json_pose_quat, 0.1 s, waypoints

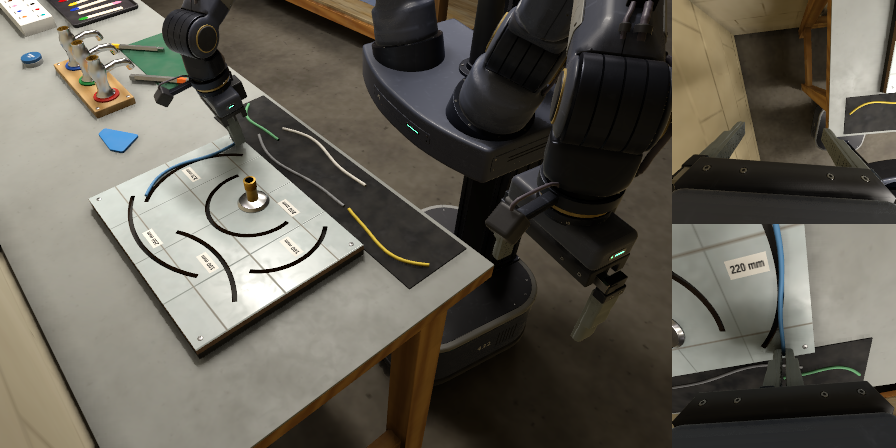R 507 -49 41, -19 -2 -98, 8 -100 0, 5. L 373 581 204, 0 0 -100, 0 -100 0, 110. Camera 712 802 666, -30 -63 -72, -89 46 -4
{"right": {"position": [0.507, -0.049, 0.041], "rotation": [0.004, 0.995, 0.039, -0.094], "gripper": 0.005}, "left": {"position": [0.373, 0.581, 0.204], "rotation": [0.001, 1.000, 0.000, -0.001], "gripper": 0.110}}

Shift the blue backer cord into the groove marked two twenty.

{"right": {"gripper": 0.004}, "left": {"rotation": [0.000, 1.000, 0.000, -0.001]}}
